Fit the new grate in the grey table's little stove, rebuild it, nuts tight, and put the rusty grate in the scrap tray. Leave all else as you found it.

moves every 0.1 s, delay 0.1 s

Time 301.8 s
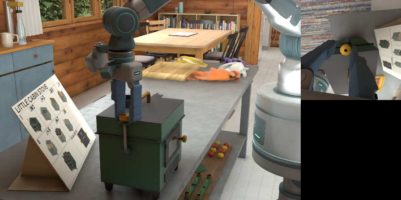C517 R481587492498600500427499569041e560484531

R499501502500496500500
R497500503500489500500
R496500500500471500500
R497501495500452500500
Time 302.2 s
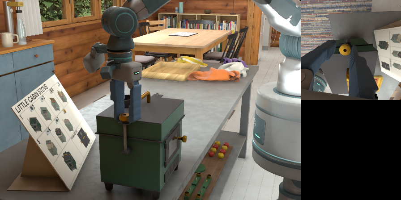C517 R480588492498600500423499564041e560484531

R498500491500441500500
R500500491500439501500
R502500491500439501500
R505500492500439500500
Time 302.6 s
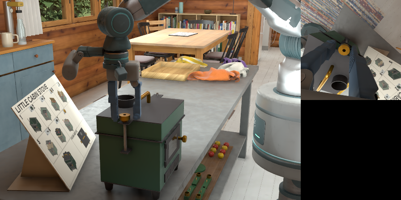C517 R479588489499600500400499495041e558487529

R507500492500439500500
R508500494500440500500
R509500496499440500500
R510500498500439500500
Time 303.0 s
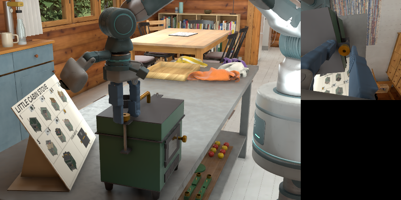C517 R481588486499600500438500422041e559487527

R511500500500439500500
R511500501500439500500
R511500503500440500500
R510500505500440500500
